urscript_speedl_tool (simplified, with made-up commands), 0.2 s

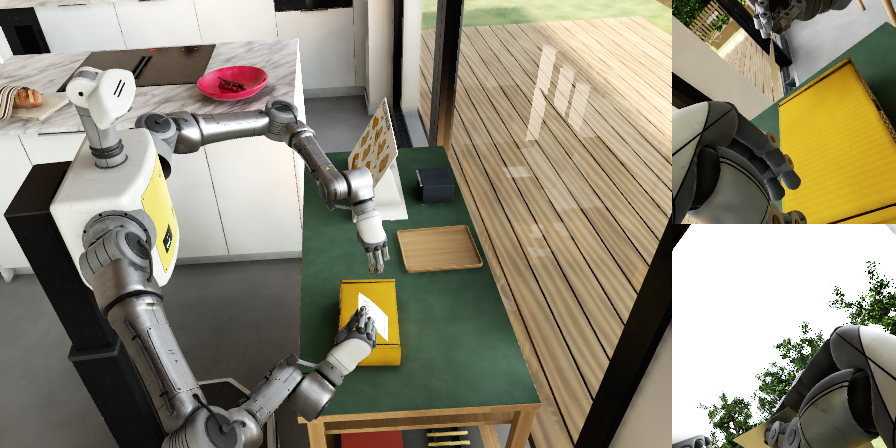R 13 952 876, 27 1 96, 74 -65 -19, 0, tips 17 43 134, 18 54 135, 7 48 67, -11 47 60. L 52 1006 1099, 13 99 -3, -24 6 97, 17, tips 16 -34 134, 25 -68 135, 7 -68 135, -11 -43 71. Base. Camera 1967, -3 61 79, 100 5 0

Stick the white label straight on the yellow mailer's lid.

right: speedl(in_tool([-0.022, -0.028, 0.203, 0.11, 0.12, 0.03]), a=5)
right: rq_move(254)
right: set_thumb([0.000, 0.000, 0.000])
right: set_index([0.000, 0.000, 0.000])
right: set_middle([0.000, 0.000, 0.000])
right: set_ring([0.000, 0.000, 0.000])
left: speedl(in_tool([-0.060, -0.103, 0.032, -0.11, 0.24, 0.64]), a=5)
left: rq_move(203)
left: set_thumb([0.000, 0.000, 0.000])
left: set_index([0.000, 0.000, 0.000])
left: set_middle([0.000, 0.000, 0.000])
left: set_ring([0.000, 0.000, 0.000])
set_base([0.000, 0.000, 0.00])
